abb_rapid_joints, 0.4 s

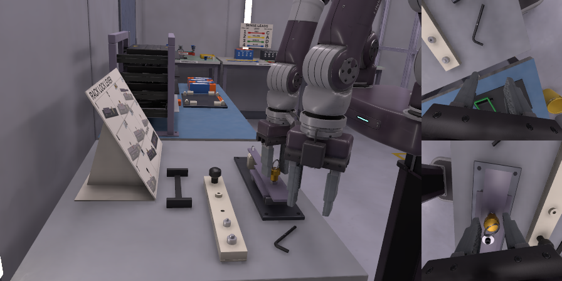R joints -40 27 38 93 0 23 111, 339 45 85, -1 -1 -100, 95 32 -1, 40. L joints 23 32 5 125 0 18 32, 363 316 140, 1 0 -100, -82 57 0, 48. Torso joints 804. Base. Camera 603 834 419, -12 -94 -31, -99 11 5
T_ROB_R: MoveAbsJ [-39.8,26.6,38.0,93.0,0.2,22.9,111.2], vmax, fine, tool0;
T_ROB_R: g_MoveTo 40.5;
T_ROB_L: MoveAbsJ [22.7,31.7,4.8,124.8,0.2,18.4,32.2], vmax, fine, tool0;
T_ROB_L: g_MoveTo 47.9;
Set_torso [804.3];
Set_base [0.0,0.0,0.0];

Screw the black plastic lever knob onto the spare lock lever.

T_ROB_R: MoveAbsJ [-40.0,26.7,38.1,92.9,-0.3,22.7,59.7], vmax, fine, tool0;
